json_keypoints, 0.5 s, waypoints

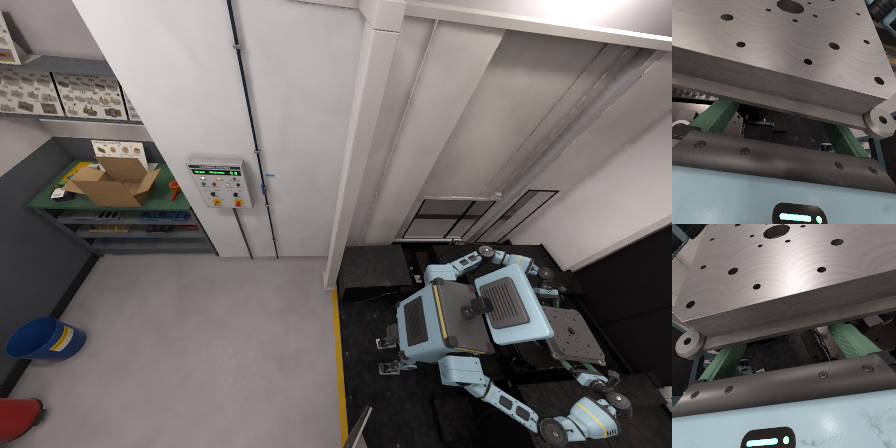R 574 -147 1300, 3 86 -51, 100 -4 -1, 110. L 573 98 1298, 4 -86 -51, -100 -4 -1, 110. Base. Camera -727 -428 2476, 3 63 -78, 99 8 11
{"right": {"points": [570.7, -250.1, 1361.7, 508.8, -144.7, 1300.9, 638.7, -149.5, 1299.5]}, "left": {"points": [567.5, 201.3, 1359.8, 507.9, 95.6, 1297.4, 637.7, 101.3, 1299.0]}, "base": [0.0, 0.0, 0.000]}

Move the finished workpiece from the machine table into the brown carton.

{"right": {"points": [565.0, -242.6, 1372.8, 502.4, -137.9, 1311.5, 632.3, -139.2, 1314.4]}, "left": {"points": [562.2, 195.4, 1370.6, 503.5, 89.2, 1308.3, 633.3, 94.6, 1312.4]}, "base": [0.0, 0.0, -0.015]}
